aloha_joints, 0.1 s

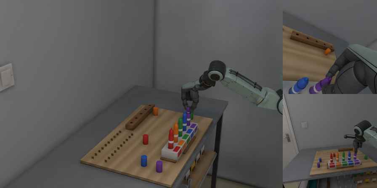R joints -35 -5 126 -32 -93 43, 475 150 145, 6 -4 -100, 95 -32 7, 5, tips 20 39 148, 22 71 150, 8 54 76, -14 51 68. Torso joints 700. Base. Camera -293 1582 899, 54 -74 -39, -81 -59 0
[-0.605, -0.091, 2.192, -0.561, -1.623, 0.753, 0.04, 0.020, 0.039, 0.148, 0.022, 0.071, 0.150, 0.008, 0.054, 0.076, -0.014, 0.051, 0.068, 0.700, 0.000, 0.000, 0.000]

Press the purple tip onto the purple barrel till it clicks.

[-0.605, -0.100, 2.172, -0.560, -1.600, 0.767, 0.00, 0.023, 0.053, 0.144, 0.024, 0.057, 0.145, 0.008, 0.054, 0.076, -0.014, 0.051, 0.068, 0.700, 0.000, 0.000, 0.000]
